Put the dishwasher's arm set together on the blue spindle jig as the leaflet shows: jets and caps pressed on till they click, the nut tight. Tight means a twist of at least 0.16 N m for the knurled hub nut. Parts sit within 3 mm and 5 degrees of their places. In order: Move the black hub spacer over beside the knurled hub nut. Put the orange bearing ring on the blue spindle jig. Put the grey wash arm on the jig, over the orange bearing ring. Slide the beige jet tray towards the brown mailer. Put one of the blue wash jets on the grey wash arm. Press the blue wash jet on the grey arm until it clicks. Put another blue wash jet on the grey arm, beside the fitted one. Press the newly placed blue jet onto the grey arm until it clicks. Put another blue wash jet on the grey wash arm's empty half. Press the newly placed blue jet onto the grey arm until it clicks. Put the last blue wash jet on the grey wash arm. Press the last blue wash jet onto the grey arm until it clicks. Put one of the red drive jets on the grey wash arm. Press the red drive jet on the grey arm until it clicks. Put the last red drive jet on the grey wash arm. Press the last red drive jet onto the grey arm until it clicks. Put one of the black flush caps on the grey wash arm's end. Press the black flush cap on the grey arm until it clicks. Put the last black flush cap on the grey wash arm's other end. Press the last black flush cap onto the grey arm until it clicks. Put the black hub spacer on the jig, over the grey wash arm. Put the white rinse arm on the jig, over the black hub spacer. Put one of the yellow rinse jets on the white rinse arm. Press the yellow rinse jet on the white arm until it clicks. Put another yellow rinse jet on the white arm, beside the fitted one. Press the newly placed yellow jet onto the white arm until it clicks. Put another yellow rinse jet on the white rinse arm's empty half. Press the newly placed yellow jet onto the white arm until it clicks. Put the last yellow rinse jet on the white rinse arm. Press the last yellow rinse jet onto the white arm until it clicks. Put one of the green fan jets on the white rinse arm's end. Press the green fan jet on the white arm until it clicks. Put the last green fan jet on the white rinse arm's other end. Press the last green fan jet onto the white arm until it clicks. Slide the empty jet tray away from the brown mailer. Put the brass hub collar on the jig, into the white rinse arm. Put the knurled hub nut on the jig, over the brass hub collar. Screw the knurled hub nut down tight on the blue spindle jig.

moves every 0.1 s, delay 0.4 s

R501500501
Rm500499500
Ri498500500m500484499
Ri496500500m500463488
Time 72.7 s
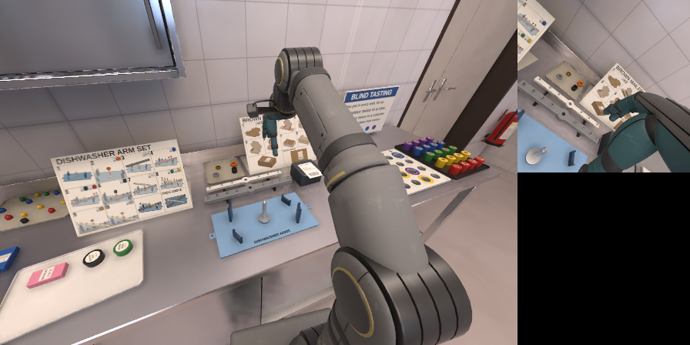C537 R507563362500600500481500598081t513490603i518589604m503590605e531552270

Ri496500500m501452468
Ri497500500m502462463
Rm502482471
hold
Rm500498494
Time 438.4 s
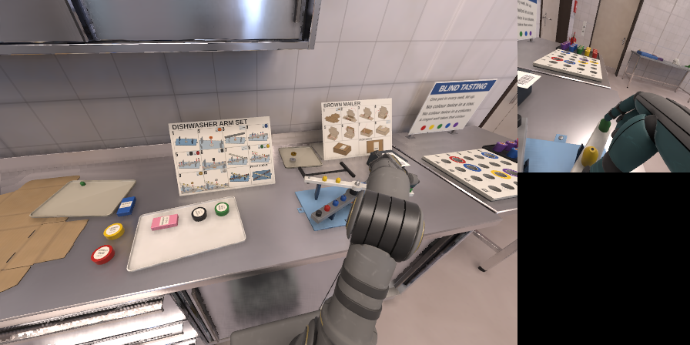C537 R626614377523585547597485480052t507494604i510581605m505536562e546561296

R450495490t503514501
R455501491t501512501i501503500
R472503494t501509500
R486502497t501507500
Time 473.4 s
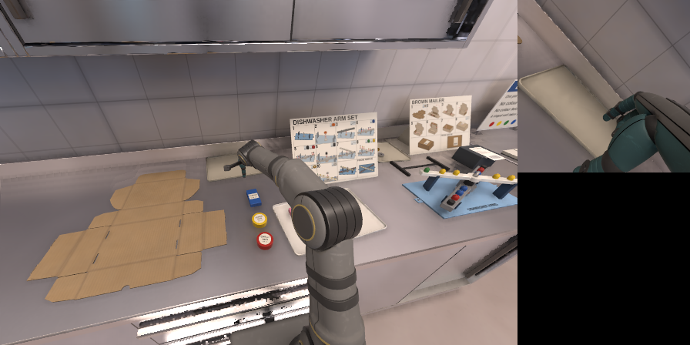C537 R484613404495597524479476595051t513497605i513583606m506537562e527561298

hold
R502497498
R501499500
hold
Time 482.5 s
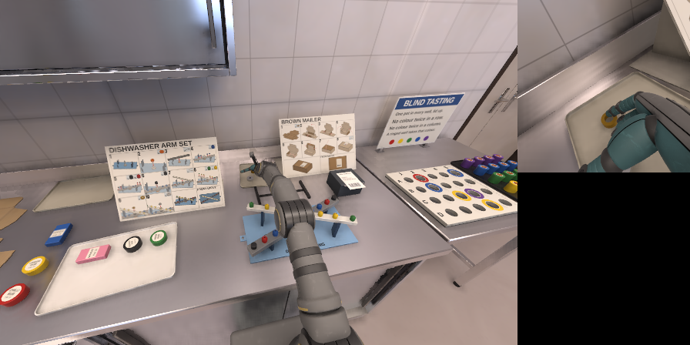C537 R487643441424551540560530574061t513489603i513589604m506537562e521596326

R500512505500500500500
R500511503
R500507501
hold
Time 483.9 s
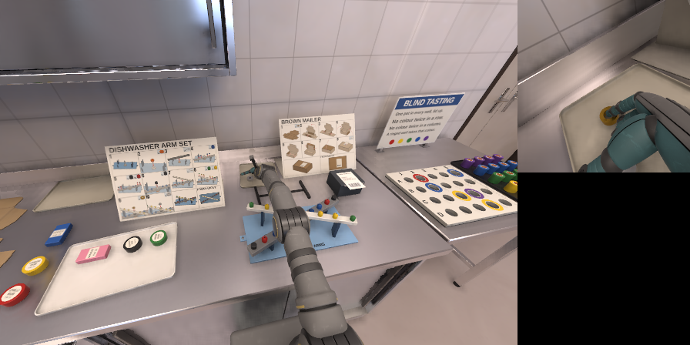C537 R487650444424551539559531574061t513489603i513589604m506537562e521605329

R513498484495498499500
R514499484496499499500
R514498484496499500500
R513498485496499500500
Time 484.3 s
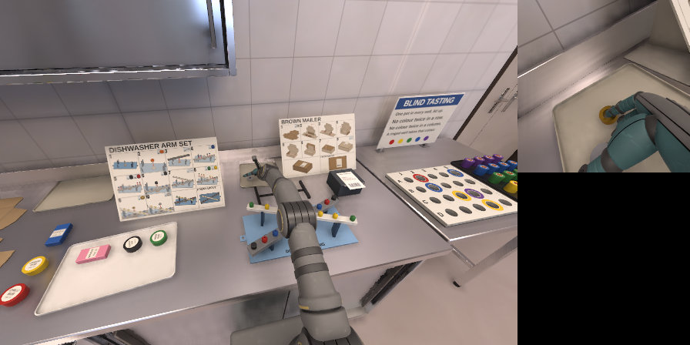C537 R491650440424554536559533574061t513489603i513589604m506537562e524597327

R513498485496499500500
R512499485496499500500
R512499486496499500500
R511499488497499500500
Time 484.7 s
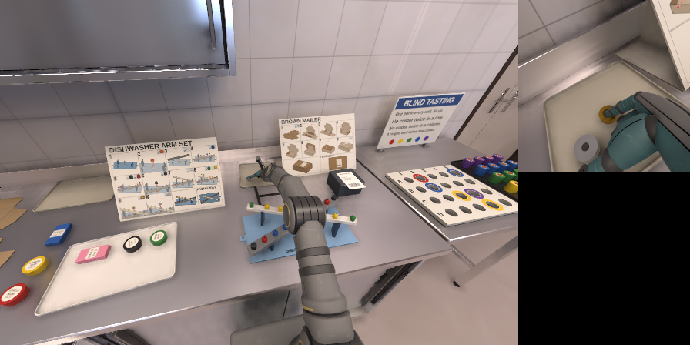C537 R495649434424557533558536573061t513489603i513589604m506537562e527590325

R507499492
hold
hold
hold
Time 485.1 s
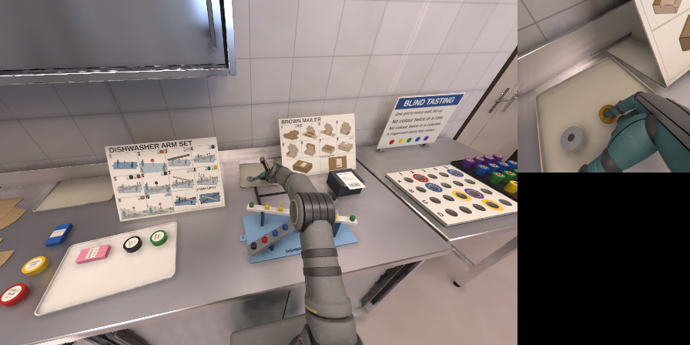C537 R499649429424558529558539572061t513489603i513589604m506537562e530585322

R501497500
R501495500
R501490500
R501487500
R501489500
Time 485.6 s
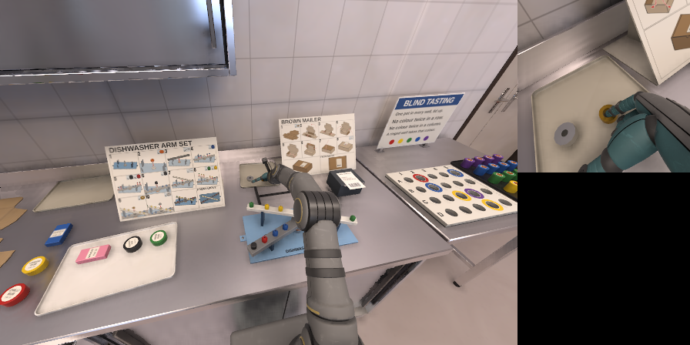C537 R501649427424558528557540572061t513489603i513589604m506537562e532583321

hold
R500498500
hold
hold
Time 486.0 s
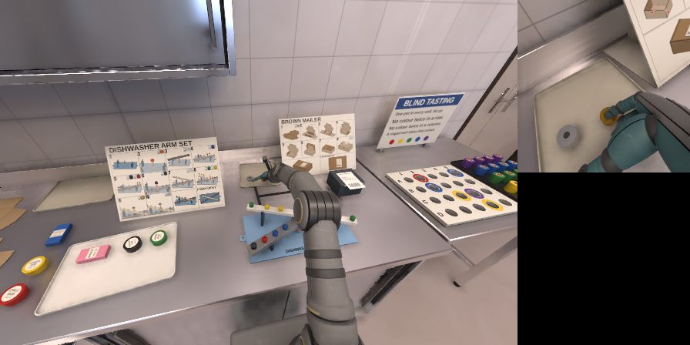C537 R501646427424558528557540571061t513489603i513589604m506537562e531582320

hold
R504500501501498498500
R509500503503494495500e501503502
R516501505505490492500e503505503
R521502507507486490500e505508505
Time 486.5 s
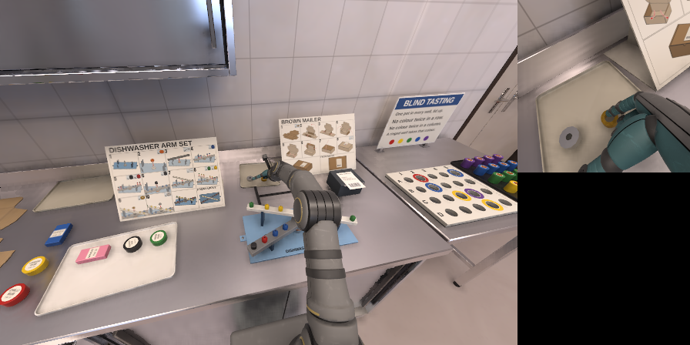C537 R501645427424558528557540571061t513489603i513589604m506537562e531582320

R526501509510483487500e509509506
R529500510512481485500e511511506
R530500510514481485500e511511505
R528499509514483485500e510510505
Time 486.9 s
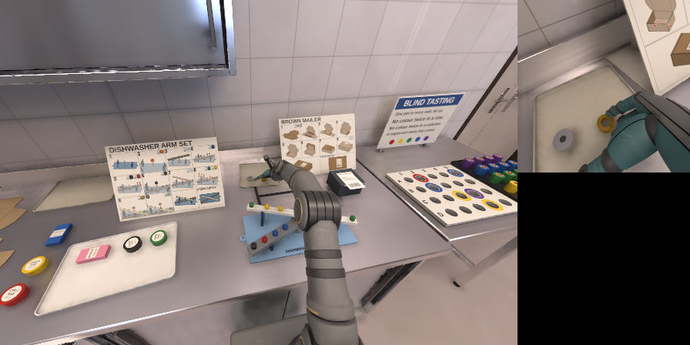C537 R505645428426563523553533579061t513489603i513589604m506537562e532583321

R524498508513485487500e509508504
R519498506510489490500e507506503
R512499504507493494500
hold
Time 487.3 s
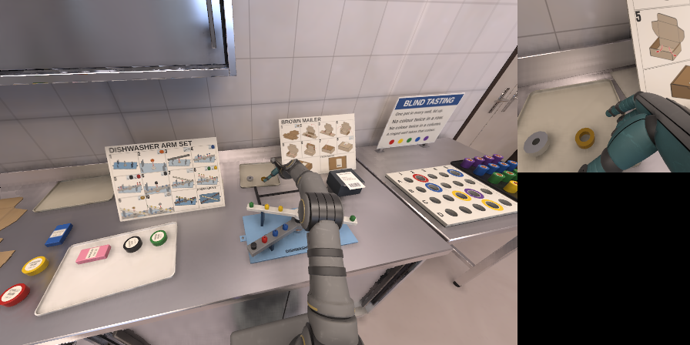C537 R514646431432571518540515590061t513489603i513589604m506537562e535586323

R502499500
hold
hold
hold
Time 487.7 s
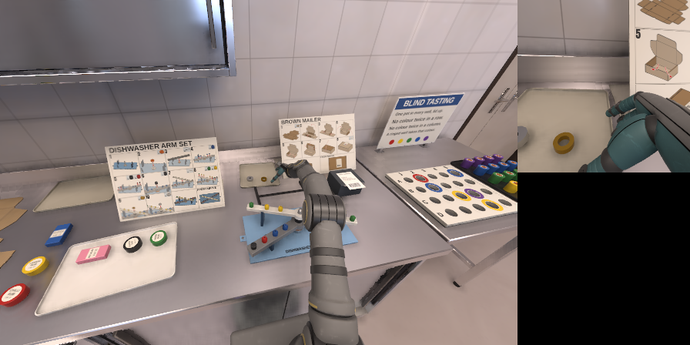C537 R520646433438576518529501596061t513489603i513589604m506537562e537589324

R497500501t500504501i500496501
R495501502t500510501i500490501
R493502503t500511501i500489501
R492502503t500513500i500487500
R492502502t500512500i500487500
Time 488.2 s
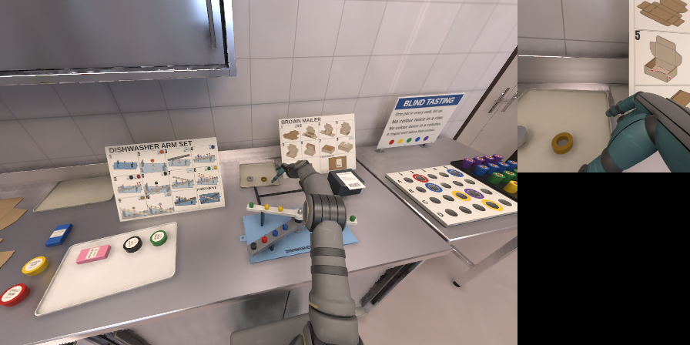C537 R520646433438576519529500596060t513490603i513588604m506537562e538589324

R492502502t500512500i500488500
R492502502t500504500i500495500
R492502503t500510499i500491499m500500498
R492502503t500503500i500498500m499500500
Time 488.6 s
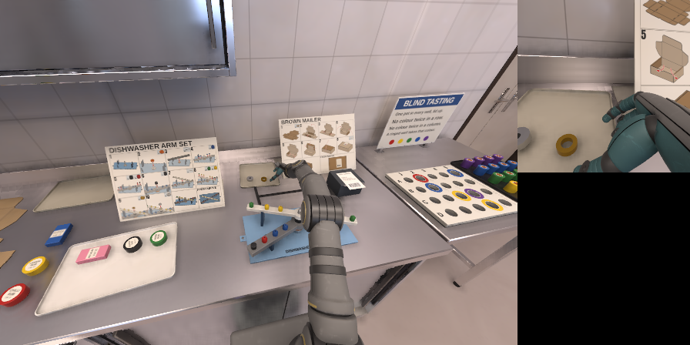C537 R517646434438576519529500596038t513505604i513573605m506537562e536590324

R492502502t500499500
R492502502499500499500t500506500i500494500m500499500
R492502502t500500501i500501500m500500501
R492502503t500501500
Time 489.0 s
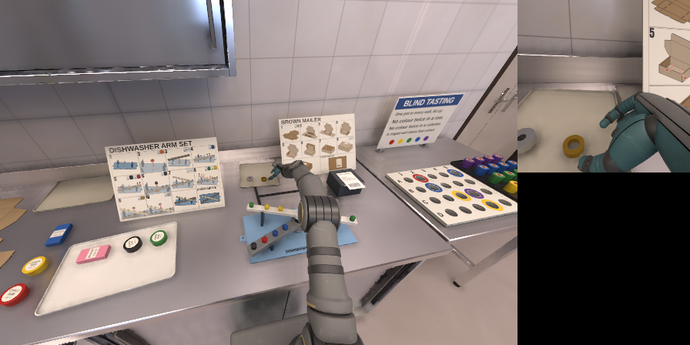C537 R515647435438576519529500596025t513513604i513564605m506537561e535591325

R492502502500500500500
R493502502
R493503502
R492505503
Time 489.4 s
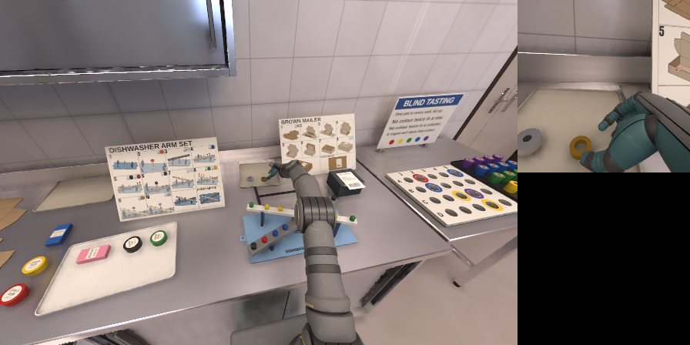C537 R512648435439577518529500596021t513515605i513562605m505536562e533592326

R492508503
R494512502
R497515501t500503500i500498500
R498512500t500505500i500496500
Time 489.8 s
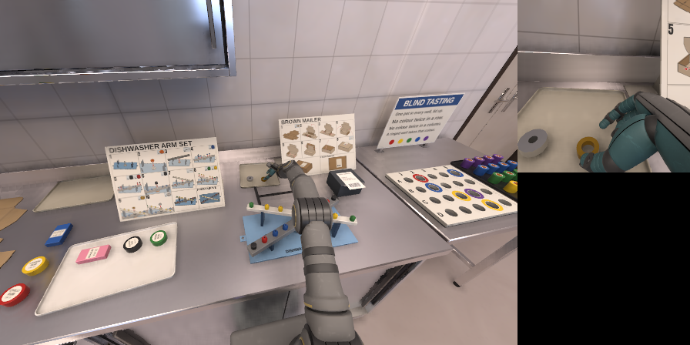C537 R509649436439577518529500596025t513514604i513565605m505537563e532594326

hold
R500502500t500505500i500496500
Rt500504500i500496500
Rt500504500
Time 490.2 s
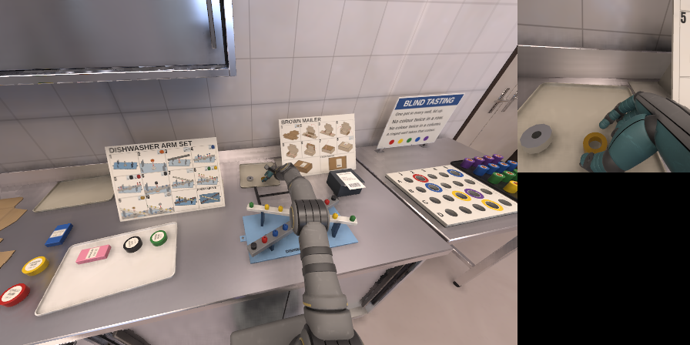C537 R507653437439577518529500596023t513515605i513564605m505537563e531597327

Ri500496500
Rt500504499
Rt500511497i501490498m500500498
R500498500t501516495i502485496m500500497
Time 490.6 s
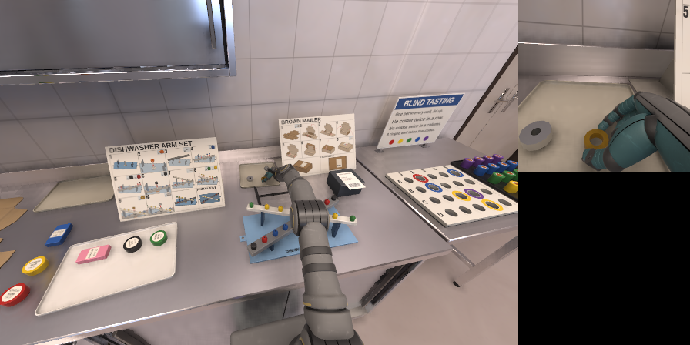C537 R507654437439577518529500596016t513520605i513560605m505537563e531597328

R500493500t500509498i501491498
R503483495500499500500t500506498i500493498m500500497
R509472485500497500500t500506499m500500497
R517467472500494500500
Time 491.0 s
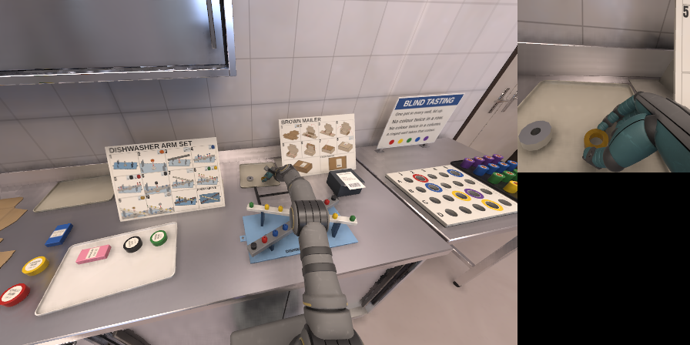C537 R507654437439577518529500596014t513521604i513558605m505537562e531597328

R524469458500490500500t501508498m500500497
R528474449500485500500t501510498i502491498
R530477444500482500500t501512497i502489498m500500498
R531477443500480500500t501514497i502487497m500500498
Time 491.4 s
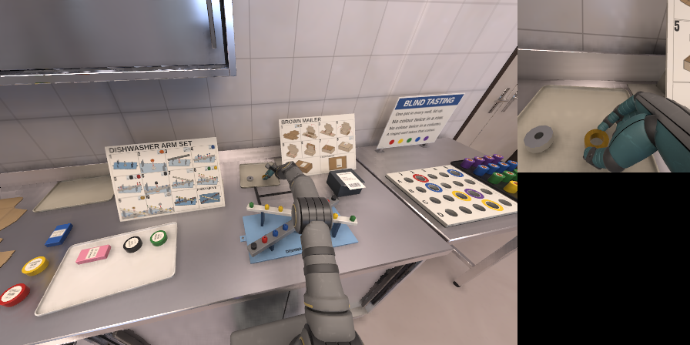C537 R510647433438577517526500597014t513521604i513558605m505537558e533589324

R531478442500478500500t501515496i502485496m500500498
R531478442499477500500t501517495i502484495m500500498
R531478442499477500500m500501498
R532478443499477500500t501518495i502482495
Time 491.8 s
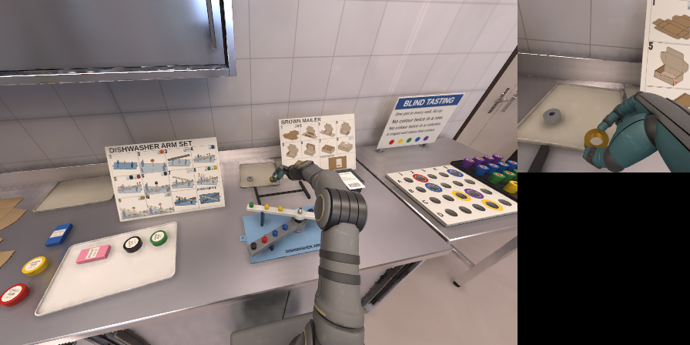C537 R518640418437577508512500599013t513522604i513558605m505537555e542578316

R532478443499477501500
R532478442499478501500
R532478442499480501500
R529479446499483500500t502515496i501486496
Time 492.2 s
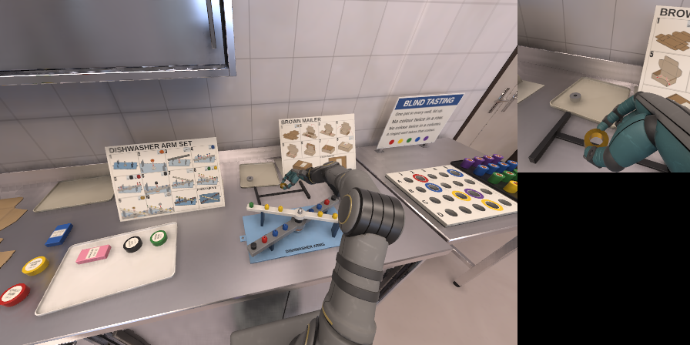C537 R529631395437577490484499599013t513522604i514558605m505538553e550568304

R526482454499486500500t502513496i501488496
R519487466499490500500t501511497i500489497
Rt501510497i501490497
R505497492t501512497i501489497
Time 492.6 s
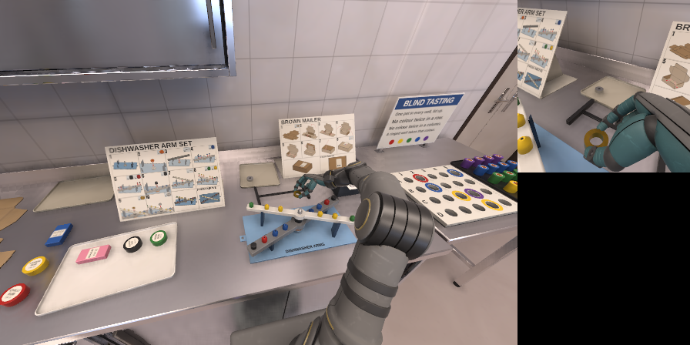C537 R540624376441577476462499592013t513522604i514557605m505538553e552563296

Rt501511497
Rt501508498i501493498
Ri501494499
Rt500508499m500500501
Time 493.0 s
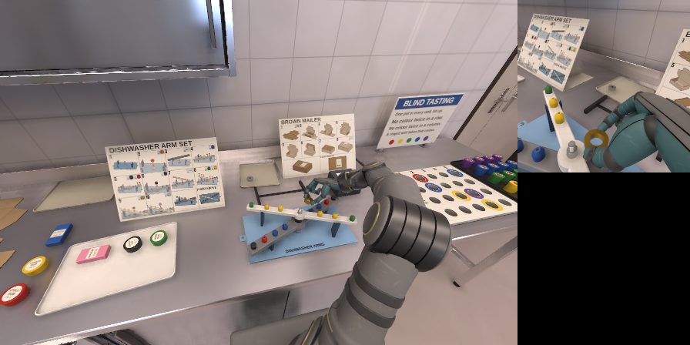C537 R544621367443577471454500589014t513521604i513558605m505538553e552562292

Ri501492498
R499500501t500508498i501491498
Rt500508498
Ri501492498m500500499
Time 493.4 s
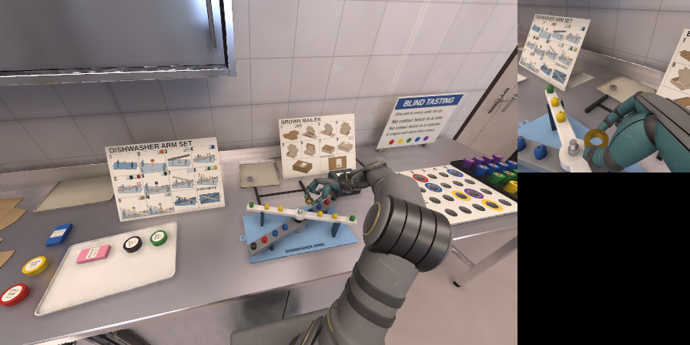C537 R545621367443577470454500589014t513522604i513558605m505538553e552562292

hold
hold
R494502497
R487503493
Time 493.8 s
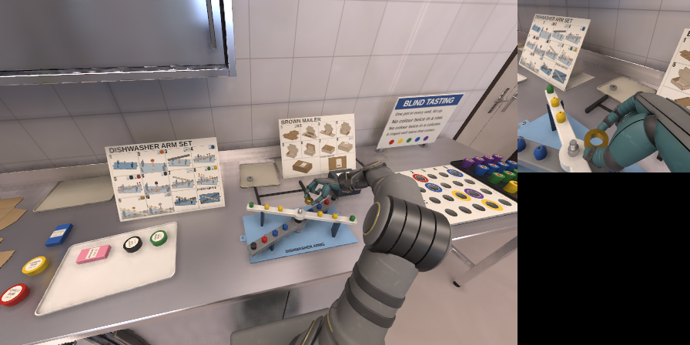C537 R544621367443577470454500589014t513521604i513558605m505538553e552562292

R480505490499500499500
R479507489
R484510492
R491512496
R497514499
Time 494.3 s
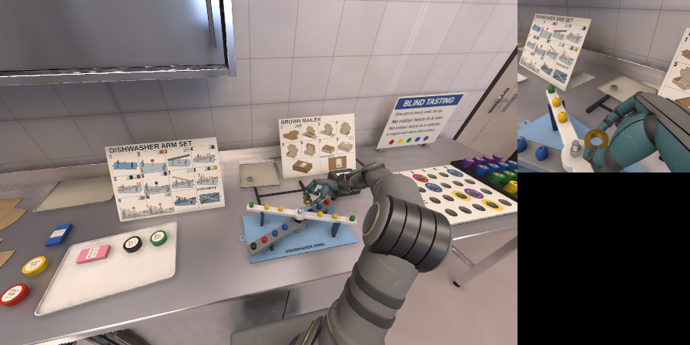C537 R542622365443577470454500589014t513521604i513558605m505538552e550560291

R499515500
R500515500
R500513500t500507499i500494499
R500509500t500502500i500498500
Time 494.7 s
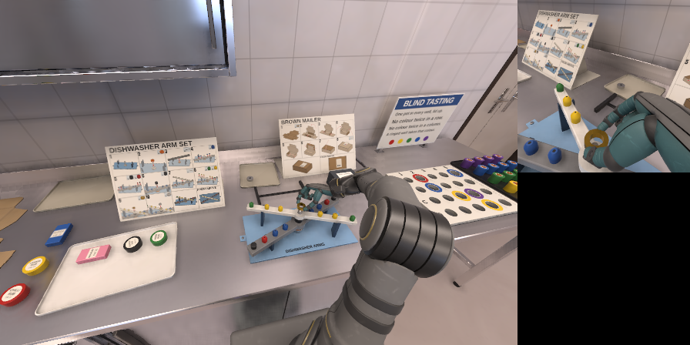C537 R537624363444577470454501589014t513521604i513558605m505538552e549559289

Rt500499500i500501500
Rt500499500i500501500
Rt500498500i500502500
Rt500498500i500502500
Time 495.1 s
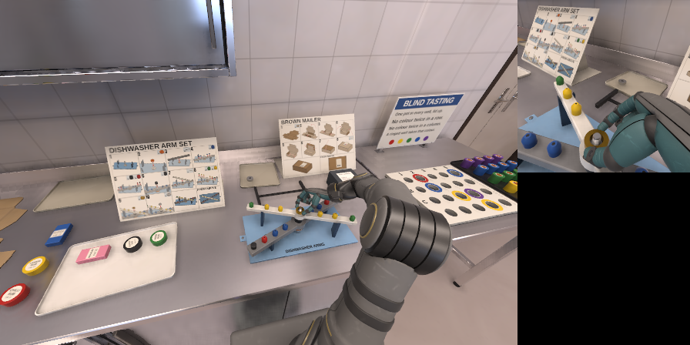C537 R537629363444577470454501589014t513521605i513558605m505538552e550560291

Rt500493500i500505500m500500502
Rt500494500m500499505
hold
Rm500500505
R500495501m500500505
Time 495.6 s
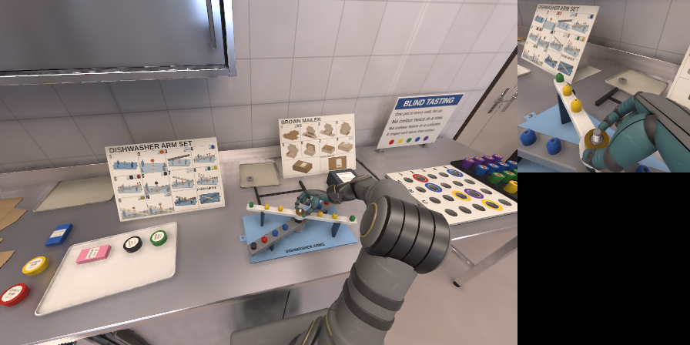C537 R537631363444577470454501589018t513519605i513561605m505538552e550560291

R499484504
R494474511500501500500t500498500i500502500m500499503
R486471527500505500500
R478475542500509500500i500502500m500500501
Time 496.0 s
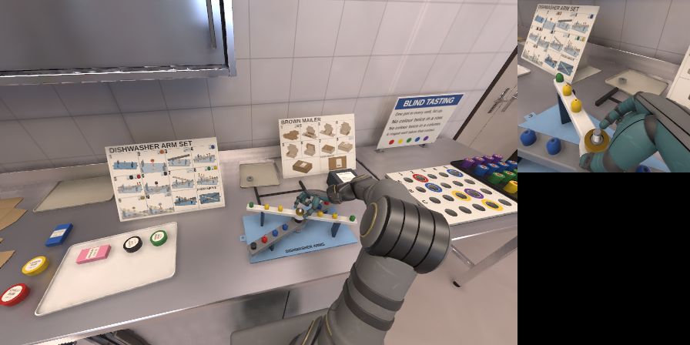C537 R537631363444577470454501589025t513513605i513565605m505537558e550560291

R473483553500513500500
R471491557501516500500
R470496559501518501500
R470500559501519501500
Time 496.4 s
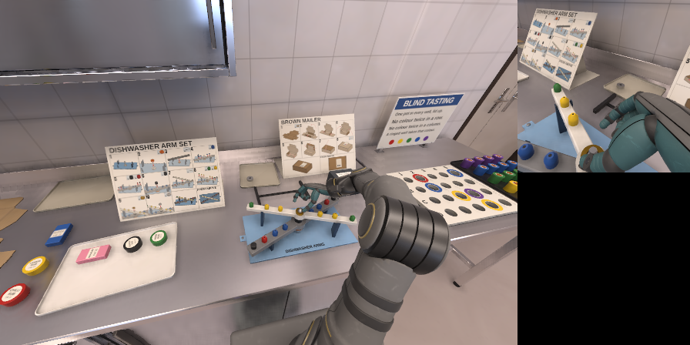C537 R534623368443577471456501590027t513512605i513566605m505536562e548560292

R470505559501520501500
R470511558501521500500
R471518556502521500500
R472525554502521500500
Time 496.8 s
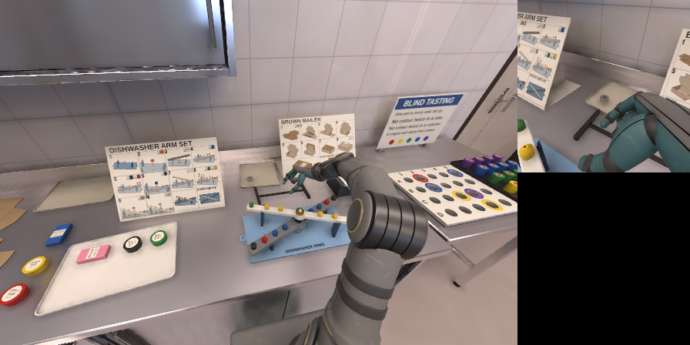C537 R526620385440577480470502595028t513511605i513567605m505537562e547563297

R473532552501521500500
R474537550501520500500
R475541547501518500500
R478542543501516500500
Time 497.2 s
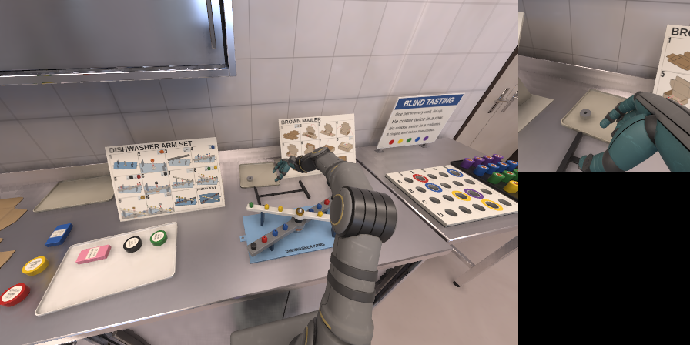C537 R516623405436577494492501600028t513511605i513567605m505537562e544568306

R482539536501513500500
R486531526501509500500
R492519515
R497509507501503500500
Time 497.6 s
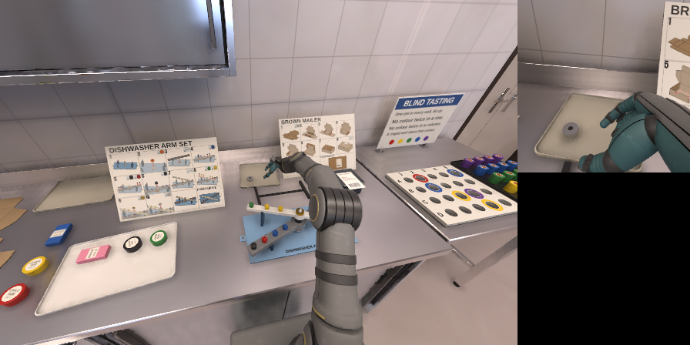C537 R506636424437577510517501599028t513511605i513567605m505537562e535581319

hold
hold
hold
hold
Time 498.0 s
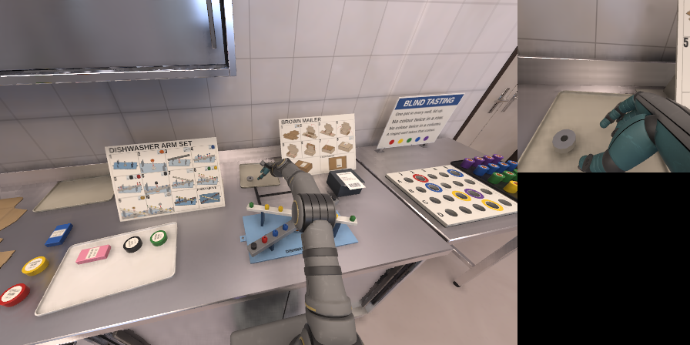C537 R502645432438577516526501597028t513511605i513567605m505537562e531588324

hold
hold
R501499499
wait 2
R501499500
hold
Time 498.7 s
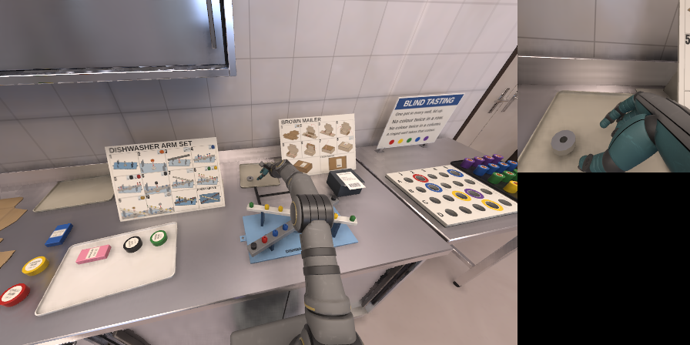C537 R501646433438577517527500596028t513511605i513567605m505537562e530589324

hold
R494501502
R487503504
R477507506
R471510508
R472513508
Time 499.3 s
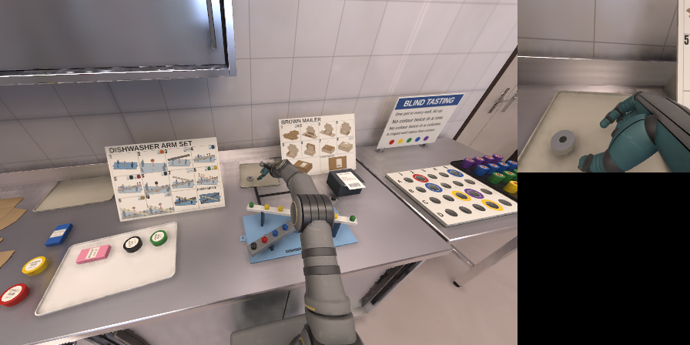C537 R502646433438577517527500596028t513511605i513567605m505537562e531589324

R477515506
R487516504
R494514502t500504500i500497500
R499510500t500506500i500495500
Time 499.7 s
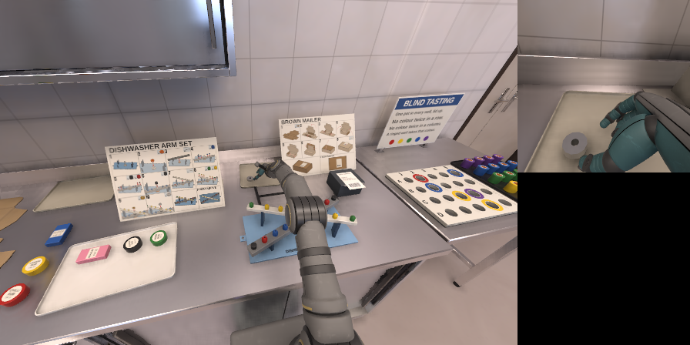C537 R496647435438577517527500596028t513511605i513567605m505537562e527592326

R500505500
Rt500505500i500495500
Rt500505500i500495500
Rt500503499i500497500
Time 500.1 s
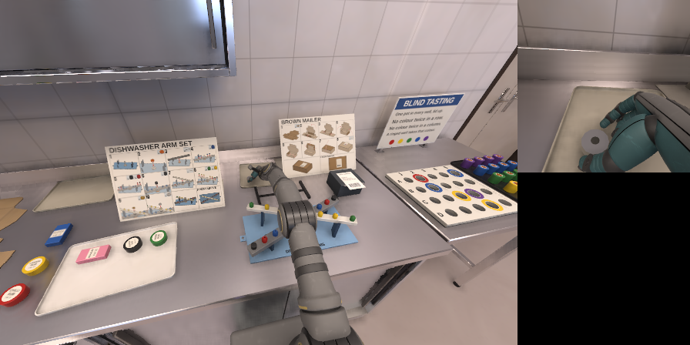C537 R490653436438577517527500596026t513513605i513566605m505537562e523599327

Rt500509498i501492499m500500499
Rt501514497i502488497m500500497
Rt500508498i501493498
R501497500t500509498i500492498m500500497
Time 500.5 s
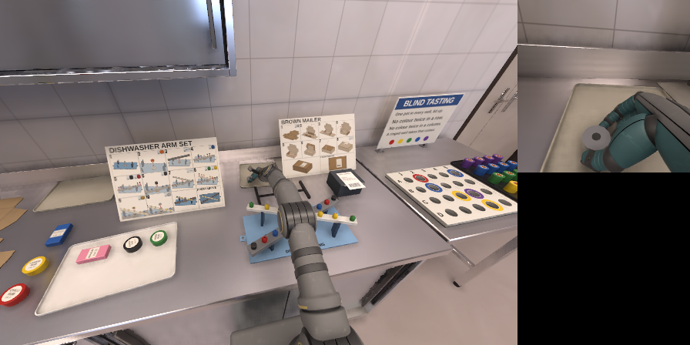C537 R489654436438577517527500596018t513518605i513560605m505537562e523599328

R501493500t500508499m500500497
R504484496500499500500i501492499
R509473489500497500500m500500497
R518468479500492500500
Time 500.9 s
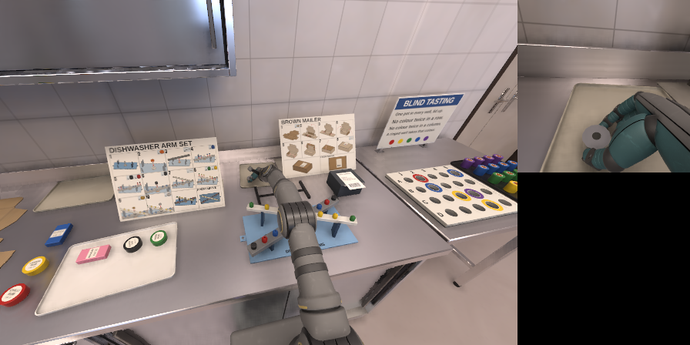C537 R489654436438577517527500596016t513519604i513559605m505537560e523599327

R527471468500486500500
R533476462500481500500t501508498m500500498e538464481
R533480460500479500500
R532482461500477500500i500493498m500501498
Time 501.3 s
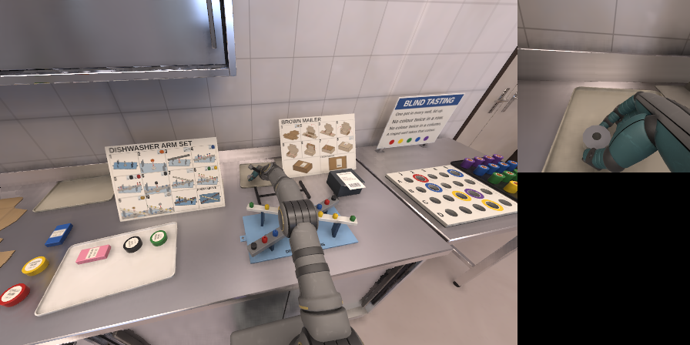C537 R491650435438577517526500597016t513519605i513559605m505537557e524595326

R530484463500477500500
R530485465500477500500i501492498
R528486466499477500500t501510498i501490498
R528485467499476500500t501513497i502487497
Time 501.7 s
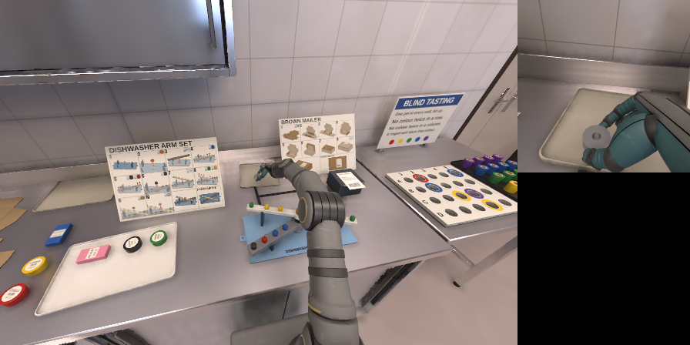C537 R500642424436577506508500600016t513520605i513559605m505537554e536583320

R527486468499476500500t502514497i502486497
R527486469500477500500t501514497
R527487468500477500500
R527486468499477500500t501512497i501488497
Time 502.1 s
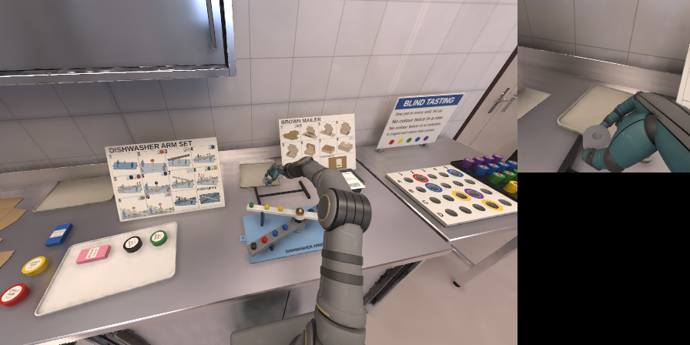C537 R510636411437577489483499598017t513520604i513559605m505538553e544578316

R527486467499477500500t501511498i501490498
R528486467499477500500t501509498i501491498m500500499
R529486465499477500500t501508498i501492498
R530485463499477500500i501493498
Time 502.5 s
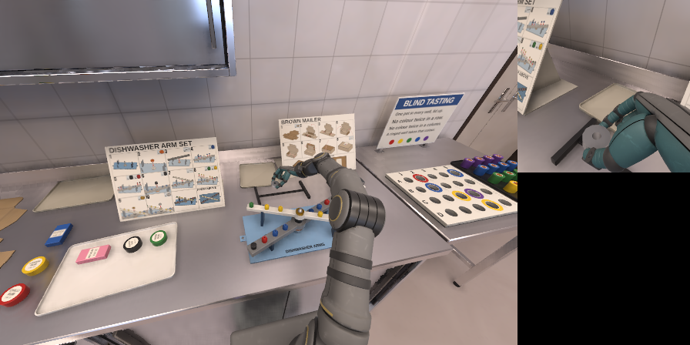C537 R518632400442577473457499590016t513520605i513559605m505538553e550578314

R532483460499477500500t501507499m500500501
R532483460499479500500t501509498i501491498
R529485464499482500500t501513497i501487497
R521489473499487500500t501516496i502485496
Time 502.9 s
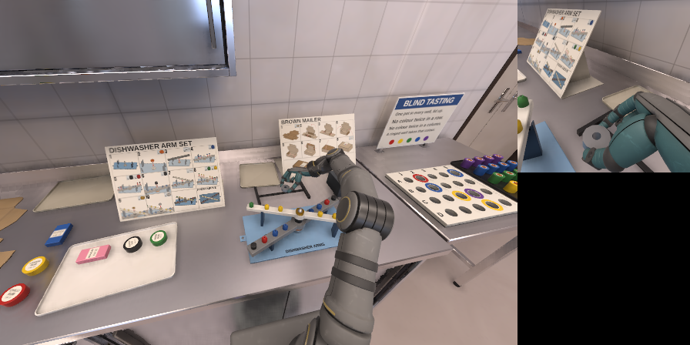C537 R528627388451577459435500576017t513520605i513559605m505538553e554579313

R513494484i502485496m500500499
hold
R502499498t501515497i502486497
hold
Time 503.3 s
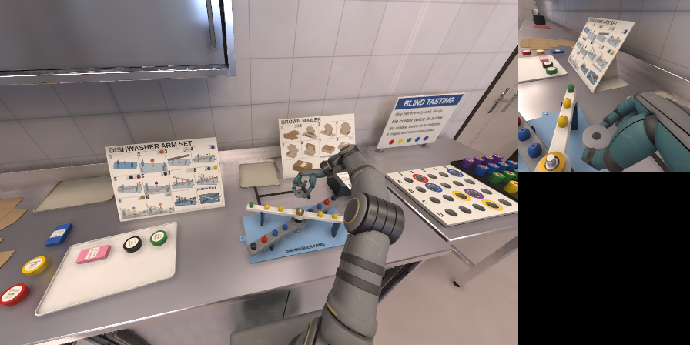C537 R539621374463577448418500557016t513520604i513559605m505538553e557578311

Rt501514497i502487497
Rt501512497i501489497
Rt500509498i500491498
Rt500506499i500493499
